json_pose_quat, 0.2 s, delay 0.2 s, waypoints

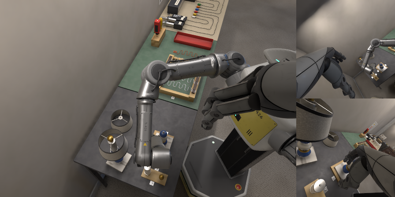R 542 -53 958, -2 0 -100, -18 -98 0, 62, tips 12 12 134, 26 89 135, 6 90 135, -11 43 71. L 484 205 1665, 0 0 -100, -70 71 0, 104, tips 9 10 133, 25 -112 135, 6 -113 135, -11 -113 131. Base. Camera 666 278 1915, -17 -55 -82, -95 32 -1
{"right": {"position": [0.542, -0.053, 0.958], "rotation": [0.001, 0.996, -0.089, -0.011], "gripper": 0.062, "thumb": [0.012, 0.012, 0.134], "index": [0.026, 0.089, 0.135], "middle": [0.006, 0.090, 0.135], "ring": [-0.011, 0.043, 0.071]}, "left": {"position": [0.484, 0.205, 1.665], "rotation": [0.001, -0.378, 0.926, 0.002], "gripper": 0.104, "thumb": [0.009, 0.010, 0.133], "index": [0.025, -0.112, 0.135], "middle": [0.006, -0.113, 0.135], "ring": [-0.011, -0.113, 0.131]}, "base": [0.000, 0.000, 0.000]}

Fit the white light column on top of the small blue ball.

{"right": {"position": [0.585, -0.008, 0.930], "rotation": [0.000, 0.993, 0.115, -0.001], "gripper": 0.063, "thumb": [0.013, 0.012, 0.134], "index": [0.026, 0.089, 0.136], "middle": [0.006, 0.089, 0.136], "ring": [-0.011, 0.044, 0.071]}, "left": {"rotation": [0.002, -0.378, 0.926, 0.003]}}
